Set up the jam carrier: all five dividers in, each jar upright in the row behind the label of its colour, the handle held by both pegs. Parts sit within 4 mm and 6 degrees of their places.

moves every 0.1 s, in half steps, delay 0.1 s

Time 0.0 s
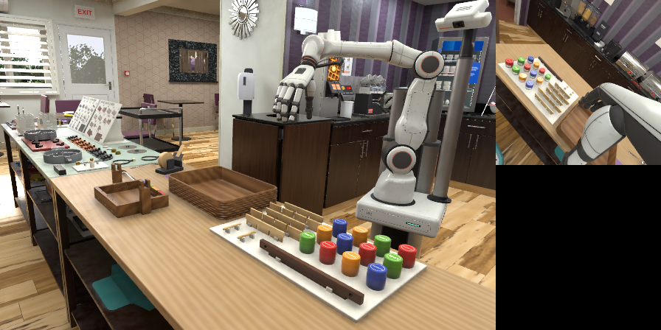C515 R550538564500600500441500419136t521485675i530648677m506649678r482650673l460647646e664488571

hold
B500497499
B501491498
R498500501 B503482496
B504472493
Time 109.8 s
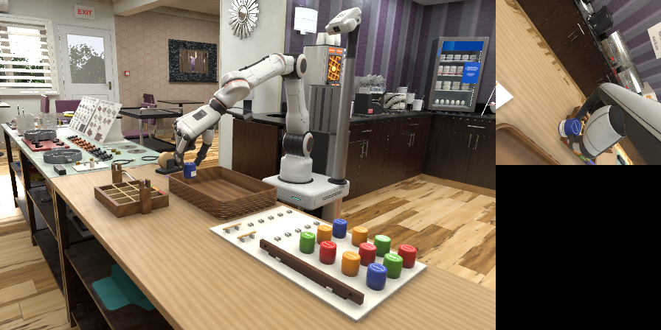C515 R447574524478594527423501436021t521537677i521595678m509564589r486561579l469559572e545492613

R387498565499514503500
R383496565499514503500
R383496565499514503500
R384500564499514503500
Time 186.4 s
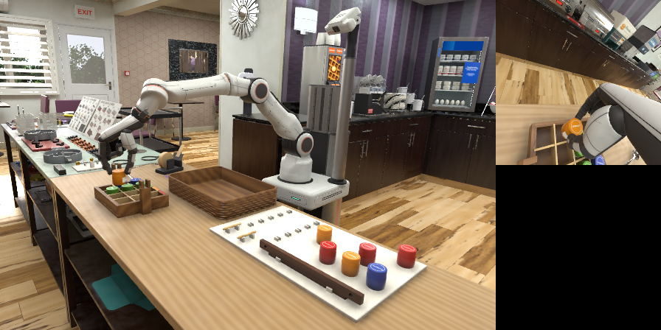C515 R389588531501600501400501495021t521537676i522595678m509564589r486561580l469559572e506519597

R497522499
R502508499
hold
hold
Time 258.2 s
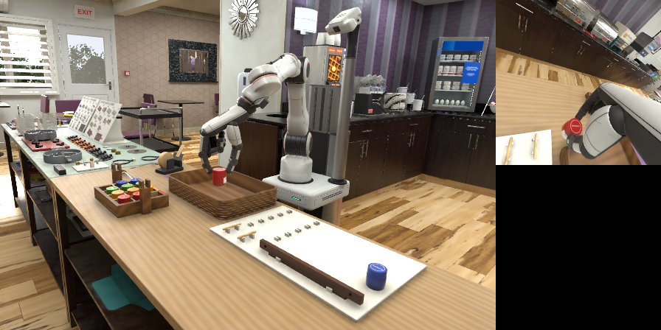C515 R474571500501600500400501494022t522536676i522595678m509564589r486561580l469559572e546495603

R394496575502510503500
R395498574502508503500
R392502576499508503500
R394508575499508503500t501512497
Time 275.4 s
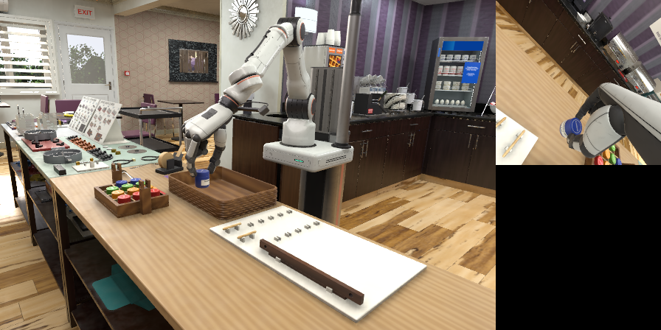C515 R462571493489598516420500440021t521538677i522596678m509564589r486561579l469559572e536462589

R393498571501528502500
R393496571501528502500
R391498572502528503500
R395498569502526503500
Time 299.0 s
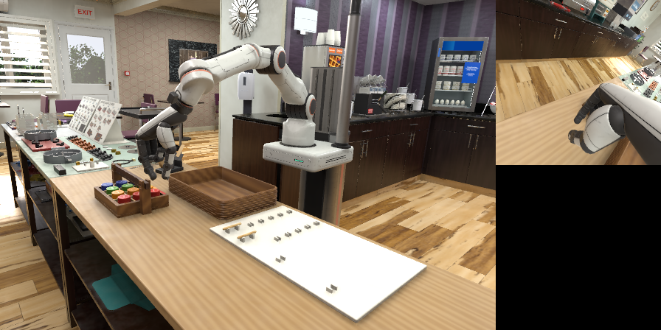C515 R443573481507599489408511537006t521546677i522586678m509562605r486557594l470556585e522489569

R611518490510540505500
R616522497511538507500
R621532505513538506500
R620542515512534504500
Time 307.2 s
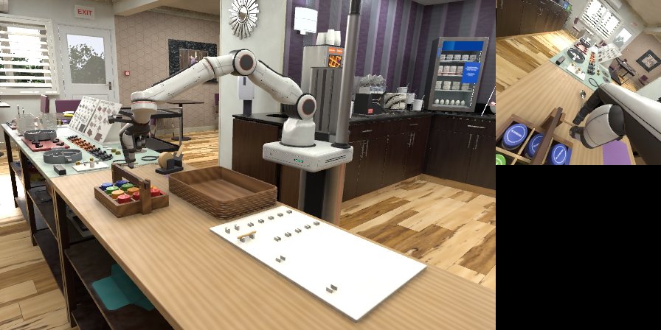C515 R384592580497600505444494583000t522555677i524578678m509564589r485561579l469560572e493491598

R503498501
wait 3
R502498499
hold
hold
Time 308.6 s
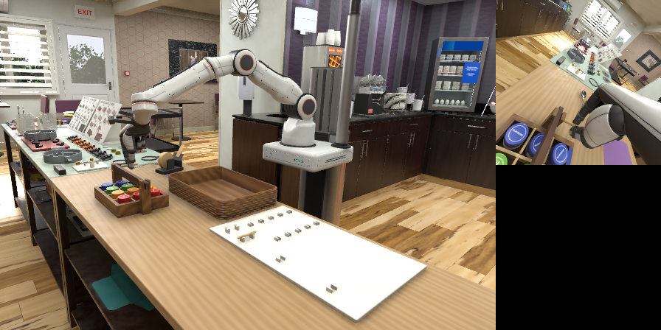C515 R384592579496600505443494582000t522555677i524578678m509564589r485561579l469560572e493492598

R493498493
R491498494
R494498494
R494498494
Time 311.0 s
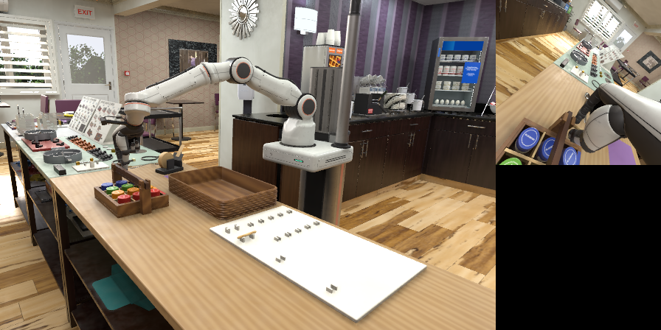C515 R379592574496600505443494582005t522548677i523585678m509562600r485558590l469556580e490498595

R511498510t499500500i499500500m500500503r500500503l500500502
R516498514498500501500m500500503l500500502
R518498515m500500503r500499502l501500502
R519500516l501500502
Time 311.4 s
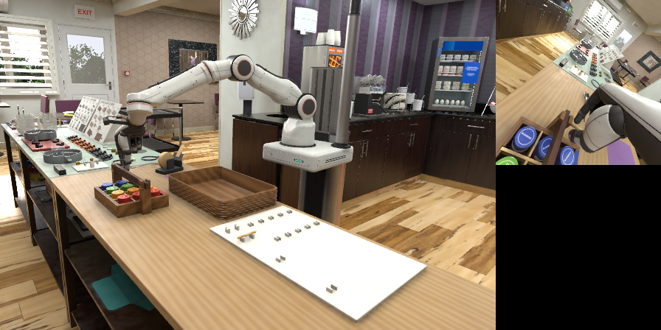C515 R381593577496600504443494582005t521548677i522586678m509563604r485558593l469556582e492493597

R516500514m500499501
R511498510l500499501
hold
R504500502
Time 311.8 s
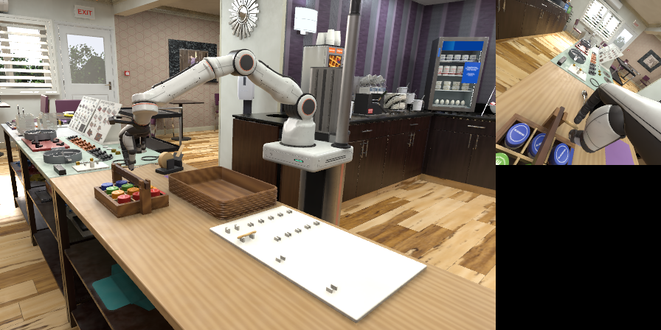C515 R384593579496600504443494582005t521548677i522585678m509562605r486557594l469556584e493491598

Rt500503500i500498500l501500500
Rt500505500i500495500
Rt500505500
Rt500505500i501495500
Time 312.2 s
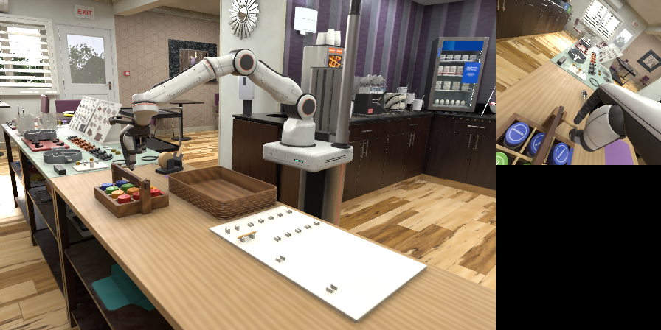C515 R384593579496600504443494582000t521551677i522582678m509562605r486557594l470555584e493491598

Rt500505500i501495500
Rt500502500i501495500
Rt500504498i500496498r500501499
Rt501509496i501492496m500500496r500501496l500501497
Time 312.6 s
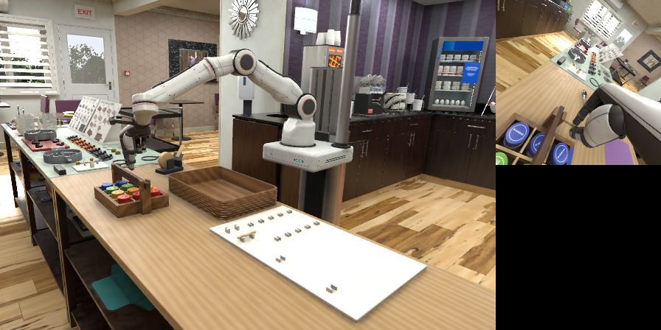C515 R384593579496600504443494582000t521554677i523579679m509562605r486557594l470555584e493491598

Rt502513495i502489495r500500496l501500496
Rm500500495r500500496l501501496
Rm500500495r500500496l501501496
Rt501511497r500501496
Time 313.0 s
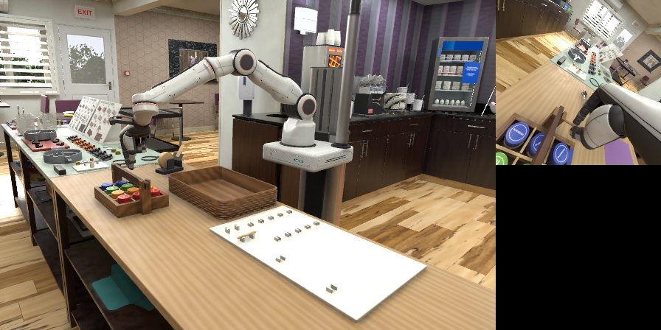C515 R384593579496600504443494582000t522555676i523579678m509562600r486557589l470556580e493491598

Rm500500496r500501496l500501497
Rm500500496r500501496l500501497
R499496498
R495496496m500500496r500501496l500501497
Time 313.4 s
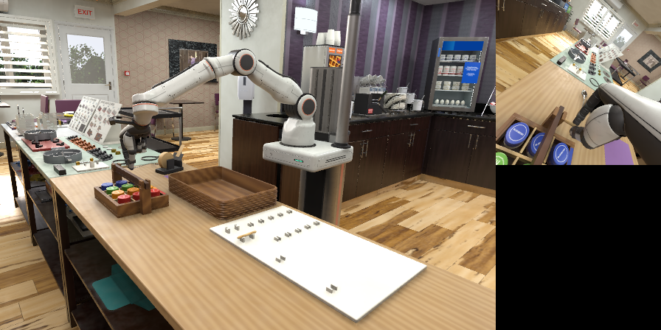C515 R384593579496600504443494582000t521555676i523579678m509562595r486558584l469558576e493491598

R494496494
R494498494m500501496r500501497l500501497
R494496494
R494496494m500501498r499502499
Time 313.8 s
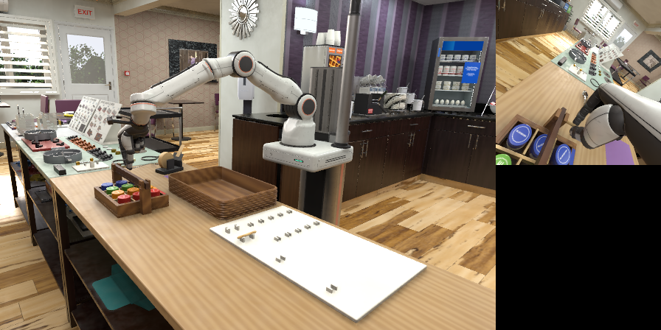C515 R382593577496600504443494582000t521555676i523579678m509563591r486559580l469559573e492493597

R494496494
R494498494
R494498494
R494498494
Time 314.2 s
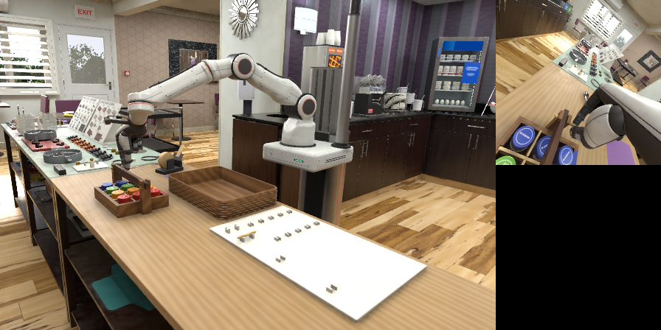C515 R381592576496600504443494582000t521555676i523579678m509564590r485560580l469559572e491496596

R494498494
R495498496
R499498498
hold
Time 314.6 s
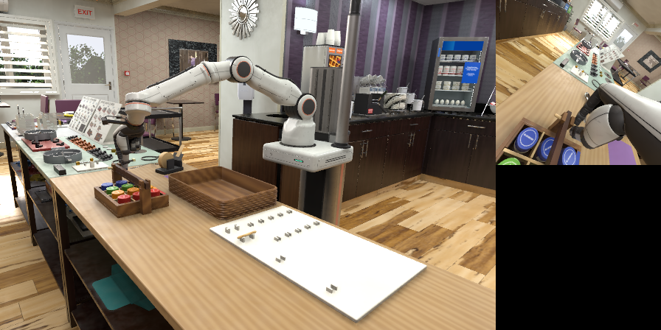C515 R379592575496600504443494582000t521555676i523579678m509564590r485560580l469559572e491498596

hold
Rt501506498i501494498
Rt499500500i500499500
Rt500499500i500501500
Rt500499500i500502500
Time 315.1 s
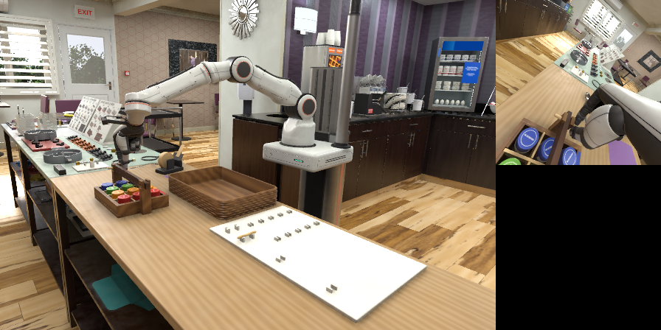C515 R379592575496600504443494582000t521554677i523580678m509564589r485560580l469559572e491497596

Rt501498500i500502500
Rt500497500i499503500
Rt500497500i499503500
Rt500497500m500498504r500500504l501498505
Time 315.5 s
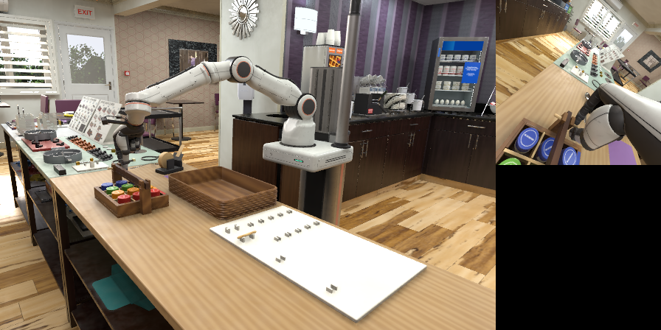C515 R379592575496600504443494582001t521551677i523583678m509564589r485560580l469559572e491497596

Rt500497500i500502500m500497506r500498505l500498505
Rm500499510r501496506l500497508
Rm500500506r500498507l500499505
Rm500500504r500499506l501501504
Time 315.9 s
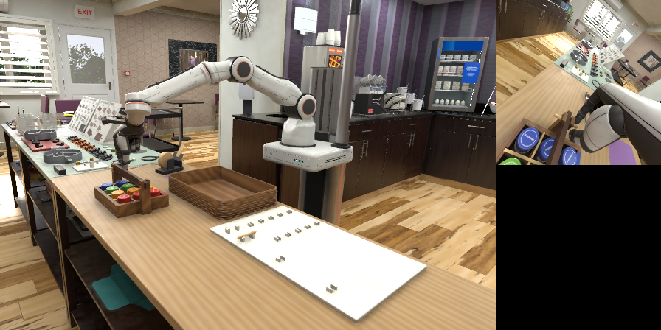C515 R379592575496600504443494582004t521548677i523585678m509562599r486557587l469556580e491497596

Ri499501500m499500503r500501505l501500502
Rm499500503r500500503l501500502
Rm500500503r500500503
R500486500m500500503l500499502
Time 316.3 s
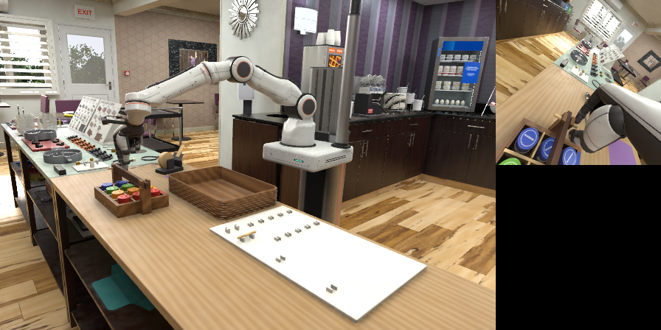C515 R379592575496600504443494582004t521548676i522586678m509561602r486557593l469557583e491497596

R500468500m500501503
R518452487l501499501
R550450462
R575462439498500501500t500499500
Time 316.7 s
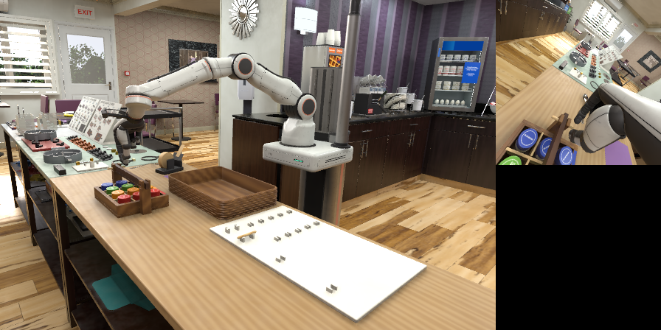C515 R383584571496600504443494582005t521548676i522586678m509562605r486557594l470555584e494491595

R591480427
R600494422498500501500
R601500419
R602498418498500501500
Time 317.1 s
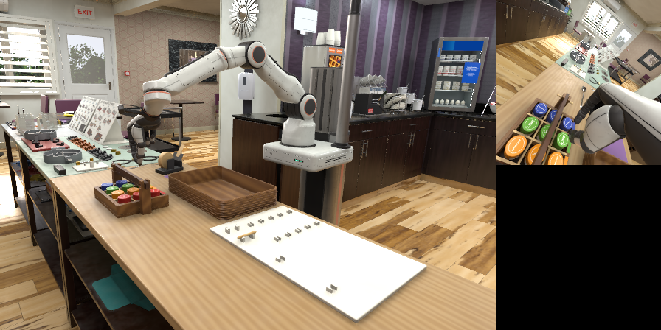C515 R404582554493600502443494582006t521547676i522586678m509562605r486557594l470555584e506482589

R602500421498500501500
R602500421498500501500
R602500418498500501500
R602500418497500502500
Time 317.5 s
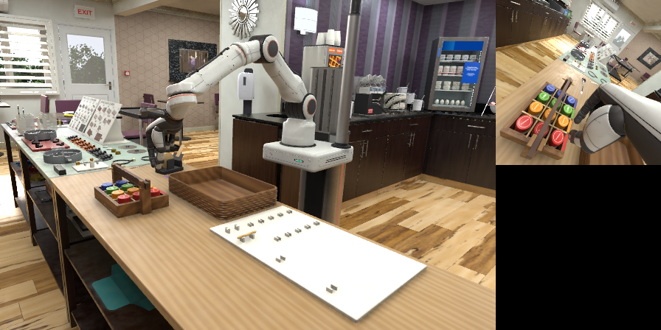C515 R426582536491600501443494582006t521547676i522586678m509562605r486557594l470555584e516478583

R599500420
R602500421496500500500
R601500419496500500500
R602500418497500502500
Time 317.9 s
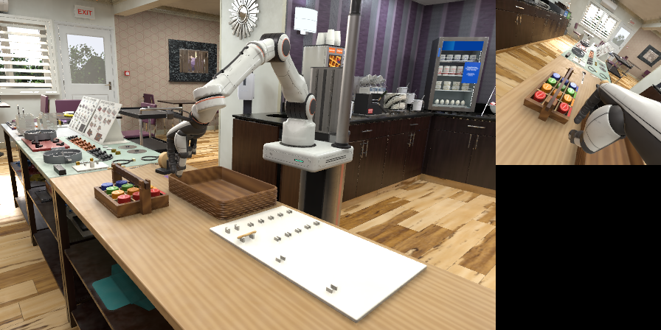C515 R448581518488599498443495582006t521547676i522586678m509562605r486557594l470555584e526478576

R599502420497500502500
R601502419
R601502419496500500500
R599504420497500502500
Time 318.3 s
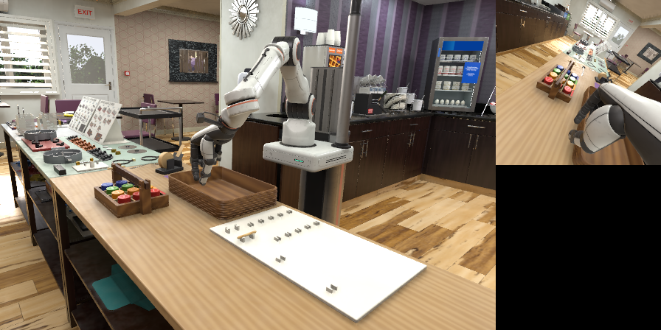C515 R469582500486599497444495583006t521547676i522586678m509562605r486557594l470555584e536482568

R599510420497500502500
R597518421
R595528422496498500500
R584542430
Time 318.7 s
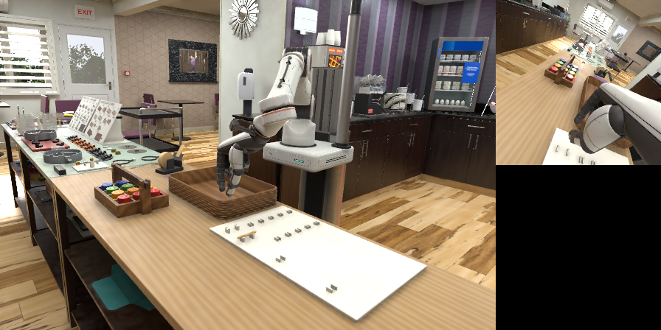C515 R491586482484599495444495583006t521547676i522586678m509562605r486557594l470555584e545494558

R574556440496500500500
R552566459
R529566478
R509556492497498499500
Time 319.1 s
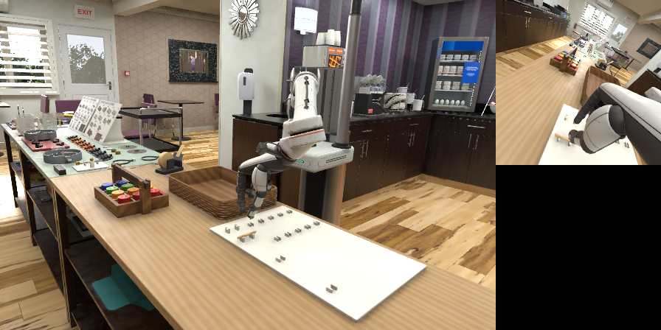C515 R503599473483598495444495583006t521547676i522586678m509562605r486557594l470555584e550510550

R500540500
R498524501
hold
R499498503
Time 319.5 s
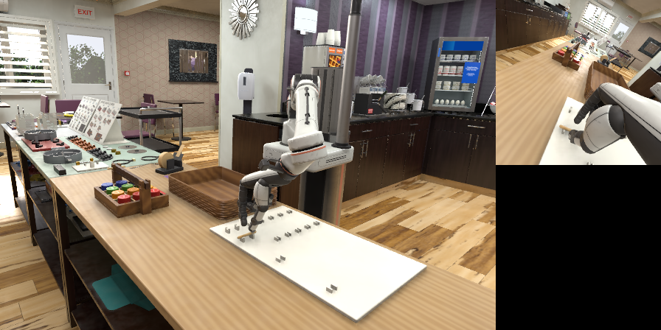C515 R503605472483598494444495583006t521547676i522586678m509562605r486557594l470555584e550513549

hold
hold
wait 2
R498498504
hold
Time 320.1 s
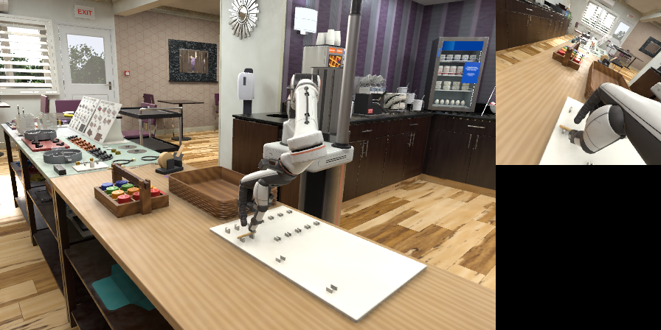C515 R503605472483598493444496583006t521547676i522586678m509562605r486557594l470555584e550512550

hold
hold
R499508503
R499520503
R502526503
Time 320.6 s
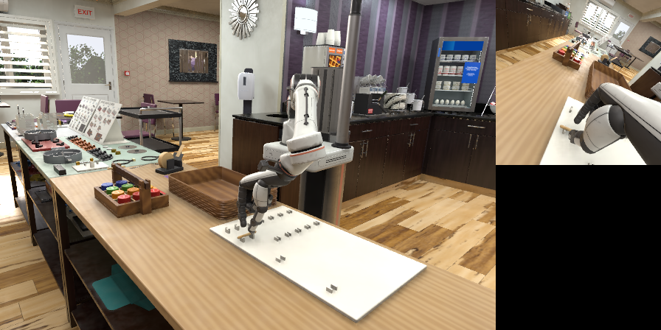C515 R503608472483598494444496583006t521547676i522586678m509562605r486557594l470555584e550514549

R502522503
R502518503t501504499i501497499m500500499r500500499l500500499
R499512503t500501500i500499500m500500501r500500499l500500501
Rt500503499i500498499m500499500l500501500
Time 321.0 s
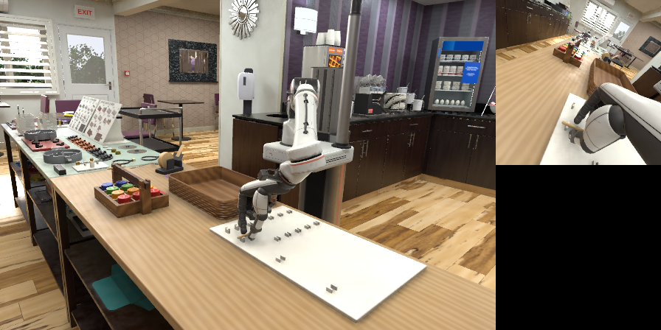C515 R503612472483598494444496583003t521549676i523584677m509562605r486557594l470555584e550516549

Rt500505499i500495499m500500497r500501497l500501497
Rt500500501i500500501m499500500r500500501l501500500
Rt500501501i500500501m500500501r500500501l500499501
Rt500502501i500498501
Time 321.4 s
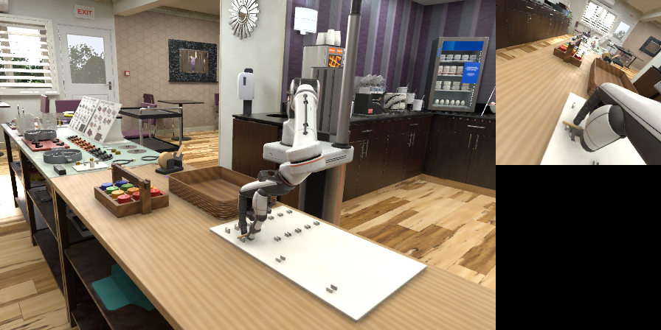C515 R503612472483598493444496583001t521550677i523583678m509562605r486557593l470555584e550516549

Rt500505500i500495500l500500501
Rt500505500i500495500
Rt500500499i501495500
Rt500503499i500497499
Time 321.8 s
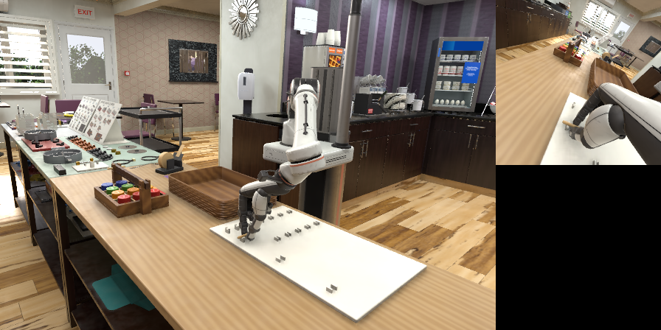C515 R503612472483598493444496583000t521553677i523579679m509562605r486557594l470555585e550516549

Rt500508497i501493497m500500498r500500498l501500498
Rt501514496i502490496m500499495r500500496l501501496
Rt501514496i502489496r500500496
Ri502489496m500500495r500500496l501501496
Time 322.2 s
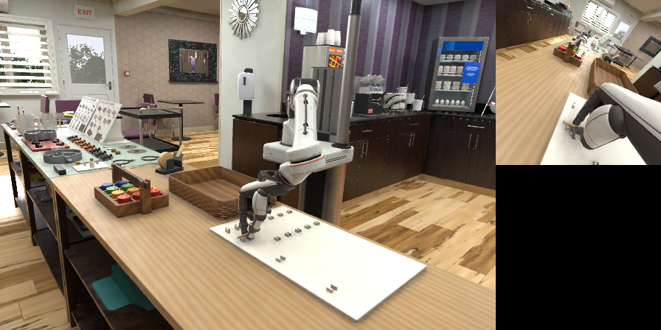C515 R503612472483598493444496583000t521554676i523578678m509561601r486557590l470556581e550516549

R499494503m500500495r500500496l501501497
R499490503r500500496l501501497
R499482503m500500496r500501496l500501497
R500476504t502512496i502488496m500500496r499501496l500500497
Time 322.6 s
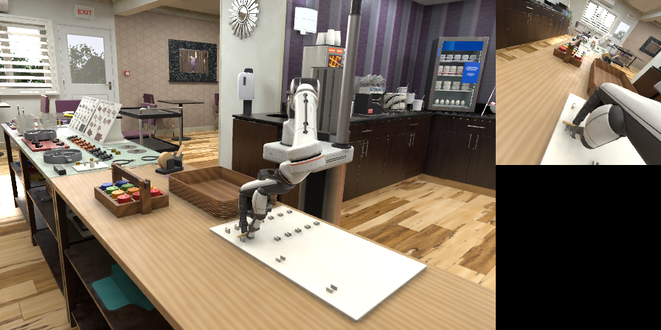C515 R503611472483598493444496583000t521555676i523578678m509561596r486557585l470558577e550515549

R502470503m500500496r499501496l500501497
R501470502m500501496r499501496l500501497
R501472502
R499480503m500502498r500502498l500501498
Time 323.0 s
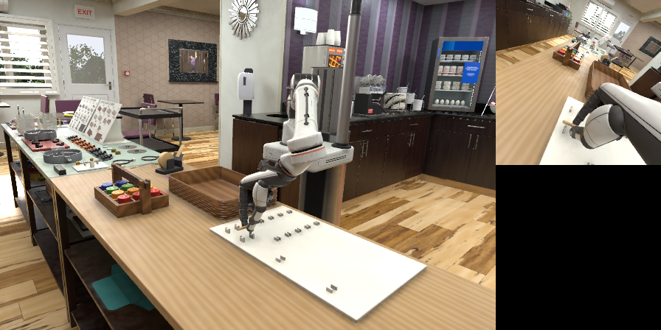C515 R503605472483598493444496583000t521555676i523578678m509562591r486558581l469559573e550512550

R499490503
R499496503
Rm500500499r499502499
hold
R500494504
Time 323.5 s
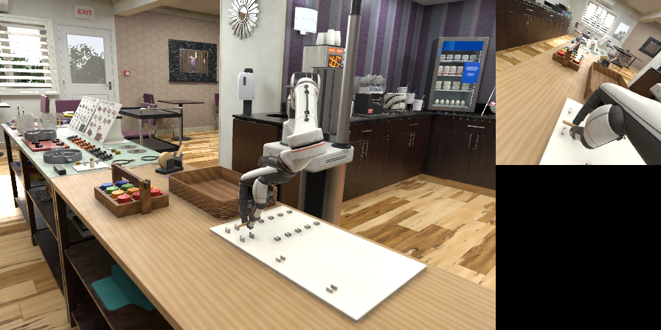C515 R503604472483598493444496583000t521555676i523578678m509564589r485561579l469560572e550511550

R500480504
R498458504
R487432513
R469418526500502500500
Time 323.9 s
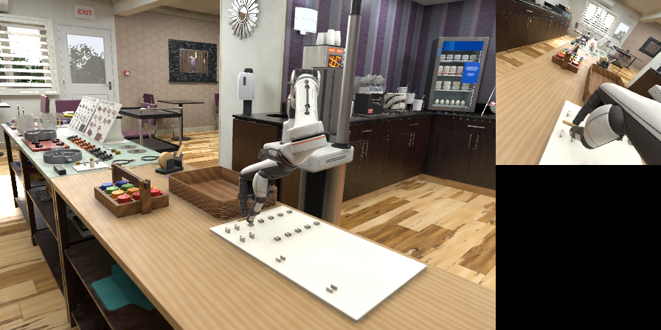C515 R502595473483598493444496582000t521555676i523578678m509564589r485561579l469560572e550505552

R441426546
R419446564
R409468573
R405478575501500502500
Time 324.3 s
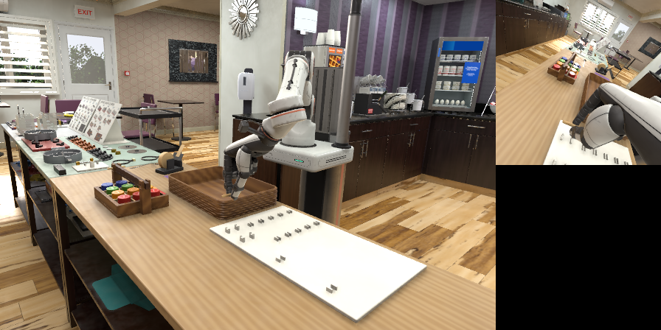C515 R486583485483598493444497583000t521555676i523578678m509564589r485561579l469560572e543490560

R408488576
R405492578
R403494576499502503500
R404496573
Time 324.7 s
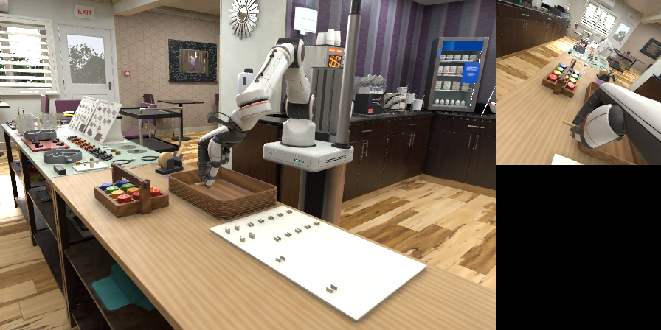C515 R465582501483598492444497583000t521555676i523578678m509564589r485561579l469560572e535481569

R402498577
R403498576
R403498576
R409500573
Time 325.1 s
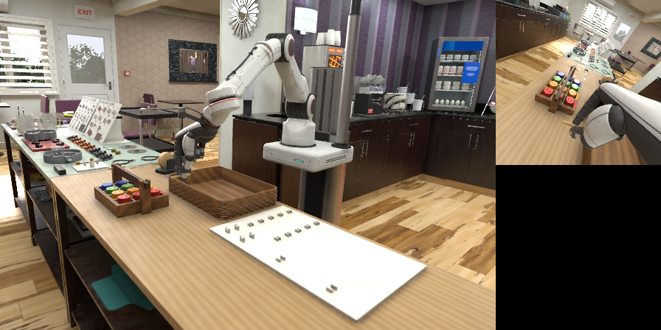C515 R443582517483598492444497583000t521555676i523578678m509564589r485561579l469560572e526477577

R416506566
R430514557
R453530538
R478542518
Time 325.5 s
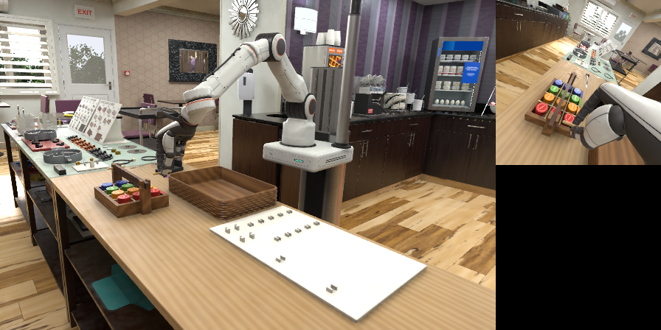C515 R428585529483598492444497583000t521555676i523578678m509564589r485561579l469560572e519478581

R494540506
R499528503499500503500
hold
R501502502
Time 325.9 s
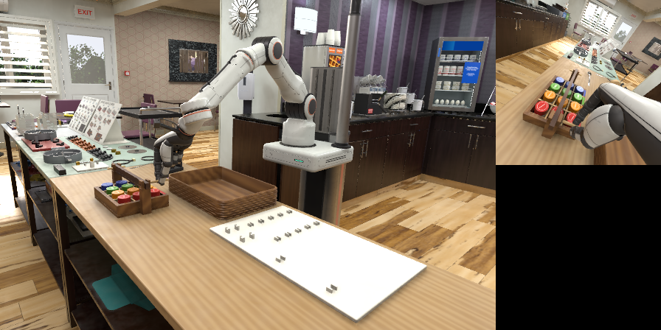C515 R427592529482598493444496583000t521555676i523578678m509564589r485561579l469560572e517480580

hold
R501498502
hold
Rt503511497
R501498502
hold
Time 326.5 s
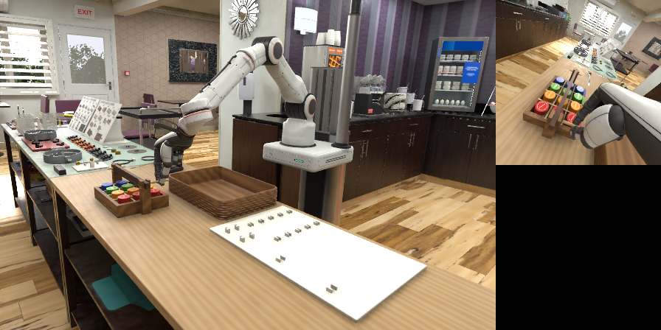C515 R427592529482598492444496583000t522555676i523578678m509564589r485561579l469560572e517480580

R503498501
hold
R501498502
hold
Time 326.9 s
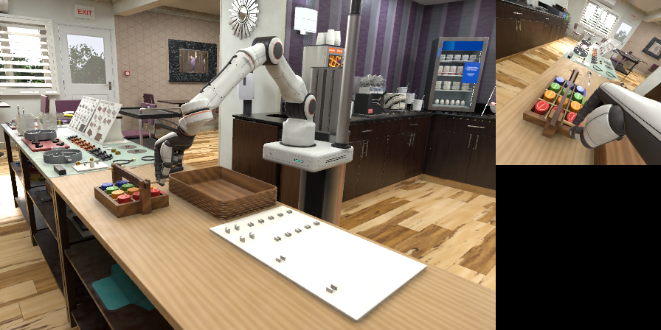C515 R427592529481598492444496583000t522555677i523578678m509564589r485561579l469560572e517480580

R498498501500498500500
R494500499500494500500
R492500498502494499500
R492498498
R493498497
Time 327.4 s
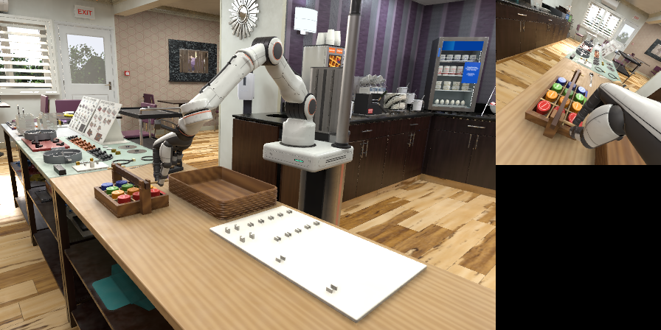C515 R426592528482598493442495581000t522555677i523578678m509564589r485561579l469560572e517481579

R495498496
R495498496
R492498495
R492500495
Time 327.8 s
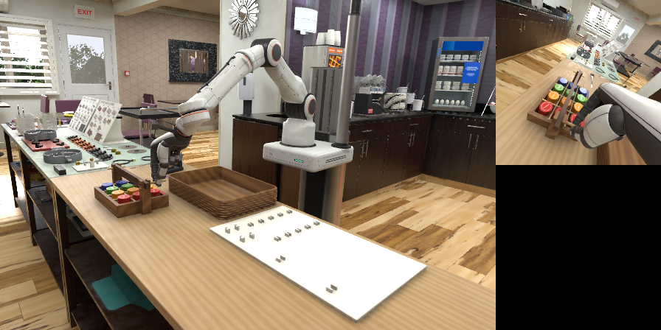C515 R424592527482598493442495581000t522554677i523578678m509564589r485561579l469560572e516483579

R492498495498500501500
R493496497
R493498497
R495500496
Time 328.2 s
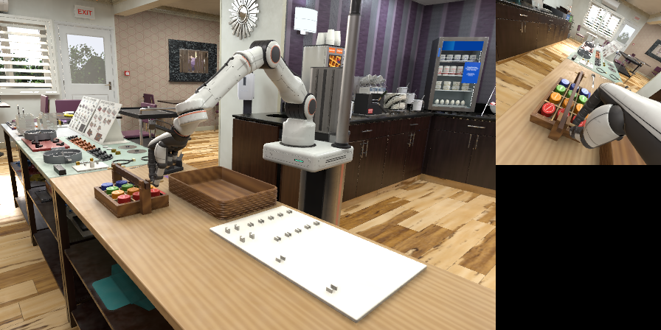C515 R423592526482598492442496581000t522554677i523578678m509564589r485561579l469560572e515484578

R494498494
R495498496
hold
hold
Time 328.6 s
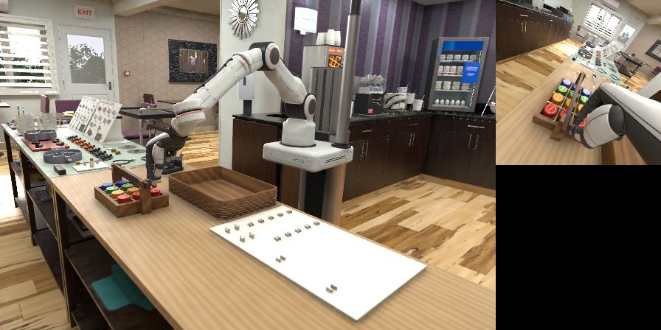C515 R421592524482598493442496581000t522554677i523578678m509564589r485561579l469560572e514485577

hold
Rt501506498i501494498
Rt501500500i500499500
Rt500499500i500501500
Rt500499500i500502500
